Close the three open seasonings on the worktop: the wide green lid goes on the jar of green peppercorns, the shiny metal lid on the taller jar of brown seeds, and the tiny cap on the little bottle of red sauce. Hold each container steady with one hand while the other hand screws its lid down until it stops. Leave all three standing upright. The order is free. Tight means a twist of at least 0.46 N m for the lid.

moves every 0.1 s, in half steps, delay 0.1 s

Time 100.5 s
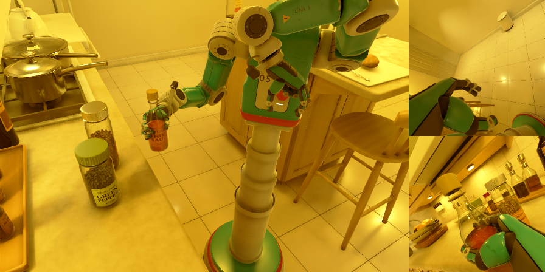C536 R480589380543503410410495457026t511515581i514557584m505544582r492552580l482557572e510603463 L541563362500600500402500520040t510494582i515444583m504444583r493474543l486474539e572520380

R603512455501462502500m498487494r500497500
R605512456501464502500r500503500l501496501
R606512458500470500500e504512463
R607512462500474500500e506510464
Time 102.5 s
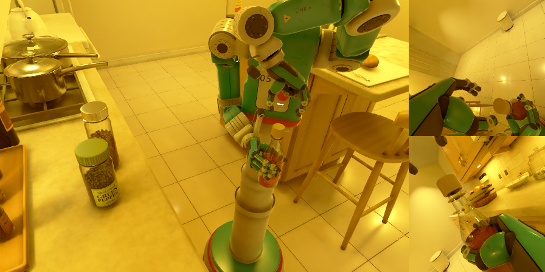C536 R544595360580503441441494420026t510514581i513557584m502544583r492549580l482560572e526608447 L542563362500600500402500520040t510494582i515444583m504444583r493474543l486474539e572520380

hold
hold
Rm501489495r500497500 L496518501
Rr500495499l500497501 L491536499e488528485
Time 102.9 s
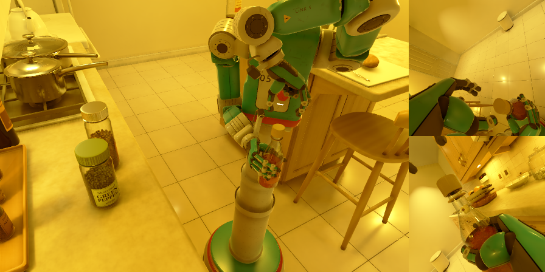C536 R544595360580503441441494420026t510515581i513557584m502544583r492552580l482560572e525608447 L542563362500600500402500520040t510494582i515444583m504444583r493474543l486474539e572520380

Rr500497500 L493542498e492536477
Rr500503500 L498540501
L503530501
L503518503
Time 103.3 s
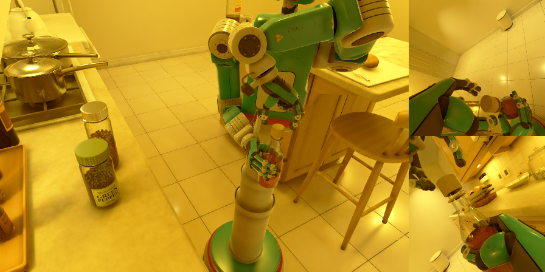C536 R544595360580503441441494420026t510515581i513557584m502544583r492550580l481560572e526608447 L540571362500600500402500520040t510494582i515444583m504444583r493474543l486474539e571525377

Rr500496500 L501508504
Rr500494499
Rr500496500
Rr500504500l501496501
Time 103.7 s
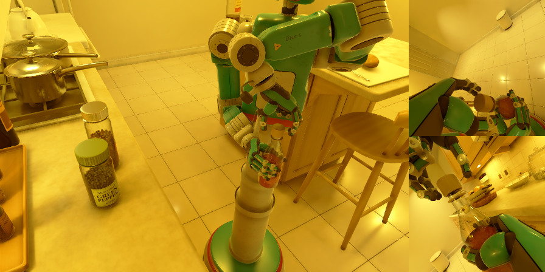C536 R544595360580503441441494420026t510515581i513557584m502544583r492549580l481560572e526608447 L540574362500600500402500520040t510494582i515444583m504444583r493474543l486474539e571527376

Lt500494500i500505500m500505500
L503498503
Rt503533485r500495499 L505498502i500505500m500505500
Lt500496500i500505500m500505500
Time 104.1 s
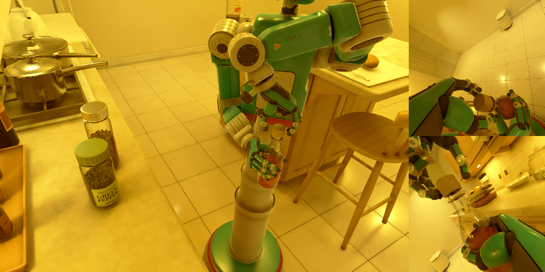C536 R544595360580503441441494420026t509515581i513557584m502544583r492553580l481559572e526608447 L540574362500600500402500520033t510490582i515448583m504448583r493474543l486474539e571527376

Lt500496500i500505500m500505500
Rm501488495r500503501l501497501 Lt500496500i500505500m500505500
Lt500496500i500506500m500505500
Lt500496500i500506500m500505500
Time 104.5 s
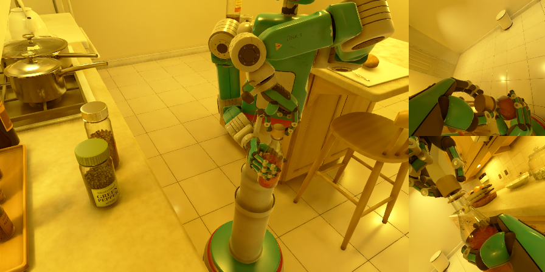C536 R544595360580503441441494420026t510515581i513557584m503544583r491550580l481559572e526608447 L541574362500600500402500520022t510486582i515454583m504454583r493474543l486474539e571526376

Rr500497500l500497501 Lt500501500i500506500m500500499
Rt503533485m500489495r501495499 Lt500493499i500503499m500503499
Rr500497499 Lt501485496i499505498m500506498r500500499l500500498
Rr500503500 Lt501482494i499506497m500507497r500500498
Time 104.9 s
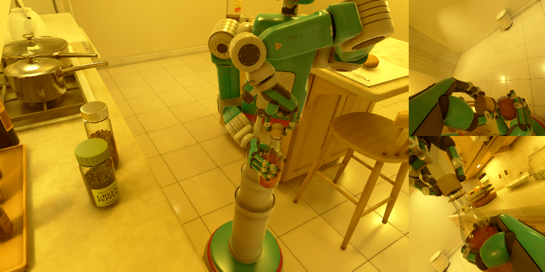C536 R544595360580503441441494420026t510515581i513557584m503544583r492550580l481560572e526608447 L541574362500600500402500520021t510487582i516457583m504455583r493474543l486474539e571526376

Lt501486496i499505498m500506497
Lt501488497i499506498r500500498l500500498
Rr500496499l501497501 Lm500507498r500500498
Rr500494499
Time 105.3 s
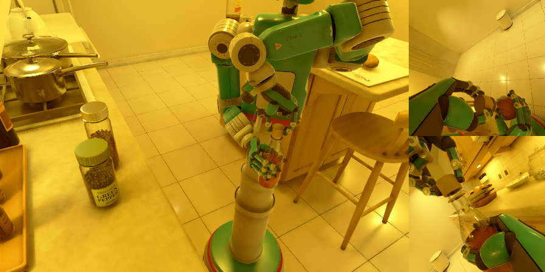C536 R544595360580503441441494420026t510515581i513557584m503544583r492552580l481560572e526608447 L541574362500600500402500520019t510484582i516456583m504456582r493474541l486474537e571526376

Rr500496500
Rr500503501 Lt501487496r500500498l500500498
hold
Lt501486496
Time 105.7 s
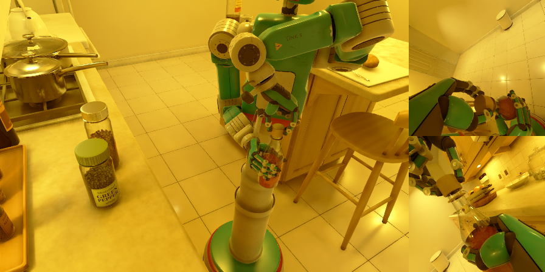C536 R544595360580503441441494420026t510515581i513557584m503544583r492550580l481560572e526608447 L541574362500600500402500520019t511485582i516457583m504456583r493474539l486474536e571526376

Rt504533485r500498499 Li499507498m499507497r500499499l500499499
Rr500496499 L501500502498504501500t501485496m499508497
L501500502498526501500e501486508
Rr500501500 L501500504500552500500r500499500l500499500
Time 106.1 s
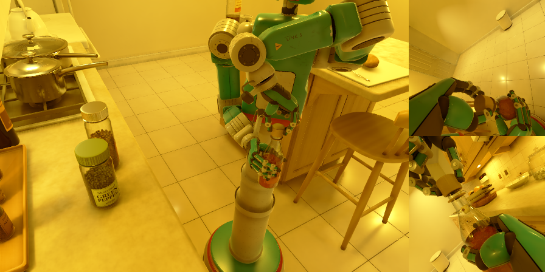C536 R544595360580503441441494420026t510515581i513557584m503544583r492550580l481560572e526608447 L540574362500600500402500521018t511485582i516457583m503456583r494473538l486473534e571526376

Rt503533485r500503501 L503498503500578500500t500485496
L503500503500594500500
Rr500498500 L503500501500602500500t497488497i499506499m501506498r500499499
L501500502500604500500
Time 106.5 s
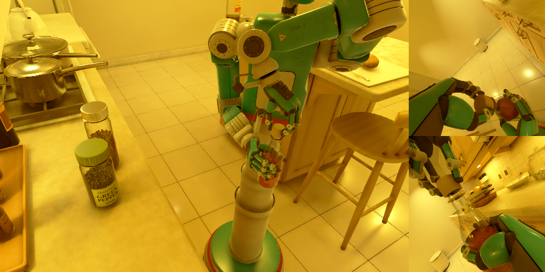C536 R544595360580503441441494420026t510515581i513557584m503544583r491552581l481560572e525608447 L540574362500600500425500567018t512484582i516457583m503456582r494472538l485472534e576522377

L501500504500604500500i499506498
Rr500502500 L501500504500604500500
L501500504500604500500e575514490
L501500504500606500500t498485496i499507498m500507497
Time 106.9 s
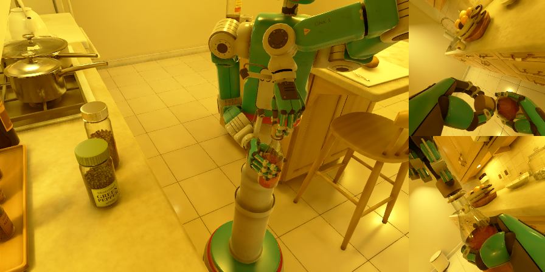C536 R544595360580503441441494420026t510515581i513557584m503544583r491550580l481561572e526608447 L540574362500600500492500600018t511485582i515457583m504456583r494472537l485472534e589522374

Rr500498500 L503500503500606500500t498483495i499508498m500508497
Rr501496499 L503500501500604500500m500509496e568534495
Rr500498500 L501500502500604500500
Rr500502500 L499500503500604500500i499509497
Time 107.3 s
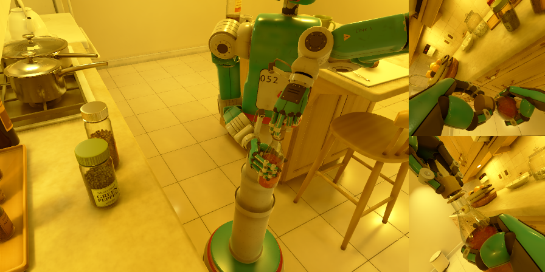C536 R545595360580503441441494420026t510515581i513557584m503544583r492550580l482561571e526608447 L541574362500600501564500577018t511484582i516456583m504456583r494472537l485472534e605528373

L499500503500606500500
L501500502498606501500
Rr500498500 L501500502498606501500
Rr500496500 L499500503498606501500
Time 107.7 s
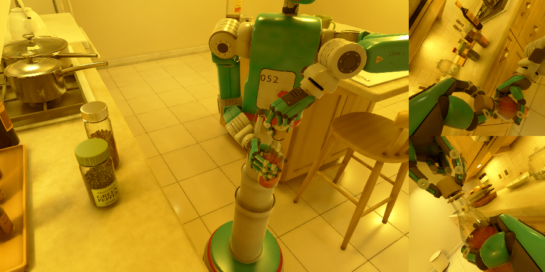C536 R545595360580503441441494420026t510515581i513557584m503544583r492552580l482561571e526608447 L541574362500600501599500512018t510484582i516457583m505456583r494472537l485472534e611537371

L499500503498608501500
Rr500503500 L499500504498608501500e440522479
L499498504498606501500
L499498504500602500500t500483495i498507498
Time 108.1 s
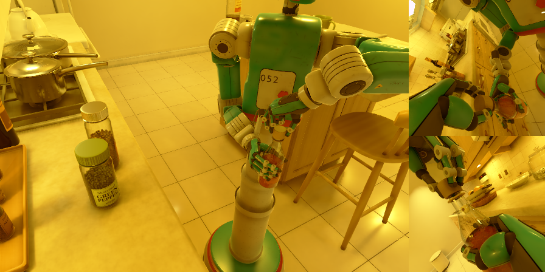C536 R545595359580503441441494420026t511515581i513557584m502544583r492550580l482560572e526608447 L541574362500600500580500439018t510484582i516457583m505456583r494472537l485472534e603544366

Rr500497500 L499500503500578500500
Rr500494499 L499500503500552500500
Rr500496499 L501500504498538501500e468494501
Rr500503500 L501500504498534501500
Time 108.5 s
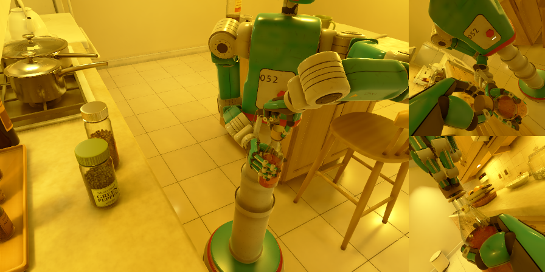C536 R544595360580503441441495420026t511515581i513558584m503544583r492549580l481560572e526608447 L541574362500600501534501406018t510484582i515457583m505456583r494472537l485472534e591546365

L501498502498522501500
hold
Rr500497500 L501500502499500498500
Rr500495499 L501500504
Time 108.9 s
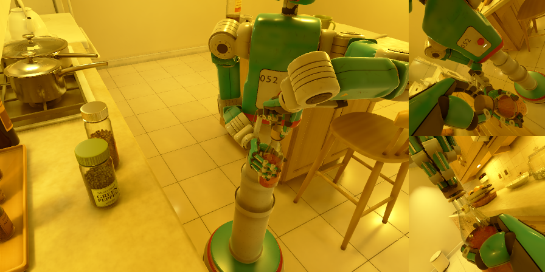C536 R544595360580503441441494420026t511515581i513558584m503544583r492552580l481560572e526608447 L541574362500600500518500402018t511484582i515457583m504456583r494472537l485472534e587545365

hold
Rr500503500 Lt499487496i500506498m499507497
Lt500496499i500502499m500503499
Lt500501500i500499500m500499500
